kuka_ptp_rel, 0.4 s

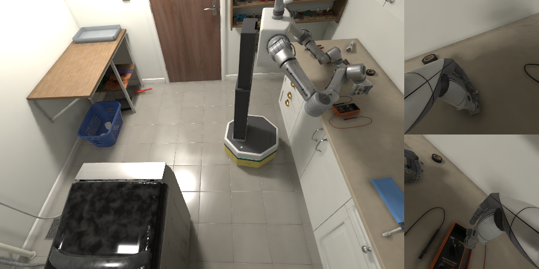R joints 43 64 -52 127 44 -66 52, 600 -227 1031, 0 0 -100, 94 35 0, 4, tips 17 36 122, 19 65 124, 7 47 80, -11 43 71. L joints 35 37 -60 111 15 -63 87, 612 59 904, 2 -38 -92, -100 -6 0, 4, tips 17 -36 122, 19 -66 124, 7 -48 78, -11 -44 70. Torso joints 820. Base. Camera -41 -1453 2017, -20 60 -78, 97 22 -9

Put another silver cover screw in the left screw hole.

R: GRIP(3.8)
L: PTP_REL {A1 0.04, A2 2.13, A3 1.16, A4 2.28, A5 1.73, A6 -0.63, A7 -0.56}
L: GRIP(7.9)
L: SET_middle({middle_x -1.0, middle_y 0.0, middle_z 0.8})
